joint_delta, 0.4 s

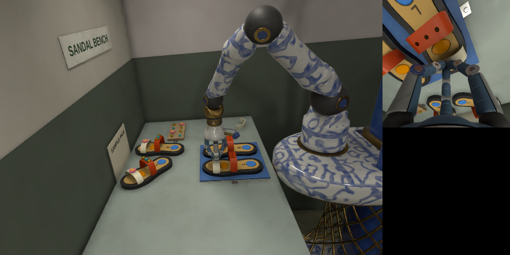R joints -21 40 -43 123 48 36 -86, 426 -97 74, 0 0 -100, 87 49 0, 4, tips 0 -11 146, 9 5 146, -8 5 146. Torso joints 572. Base. Camera 444 767 638, 8 -89 -44, -100 -4 -9

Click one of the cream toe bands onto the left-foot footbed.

R521523526493520486486496t500509495i488493493m512493493 T499 B500500500
